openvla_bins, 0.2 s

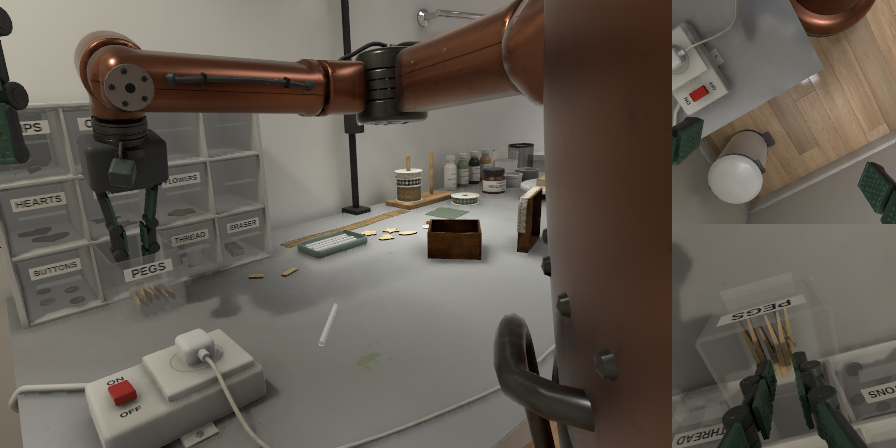R -290 50 645, -11 88 47, -79 21 -58, 19. L -203 -15 187, 7 96 26, -13 27 -95, 138. Camera 275, -7 -96 -26

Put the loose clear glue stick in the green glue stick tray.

131 100 118 128 130 129 36 128 128 128 128 128 128 255
